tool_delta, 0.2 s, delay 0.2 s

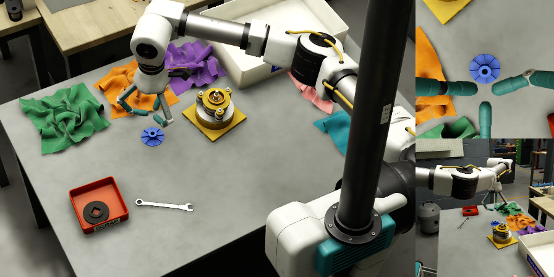R -58 1391 1020, 0 100 0, -42 0 -91, 19, tips 0 -16 167, 14 8 167, -13 8 167. Base. Camera 1468, 5 82 57, 100 -6 0

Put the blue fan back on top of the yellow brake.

R500500500500500500624t500427533i558533534m443532534 B500500500
